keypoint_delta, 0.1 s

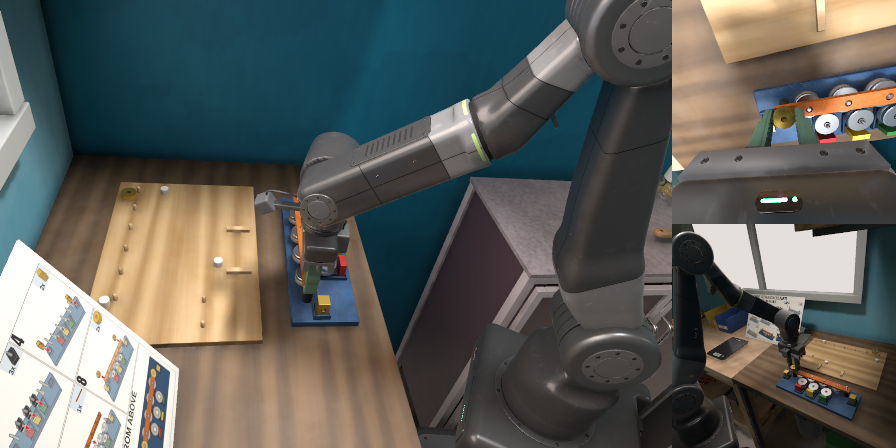R 57 586 547, 0 100 0, -5 0 100, 29. Base. Camera 1509, 11 64 76, 99 -17 0

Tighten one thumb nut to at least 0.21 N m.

R500500500502501485500501515
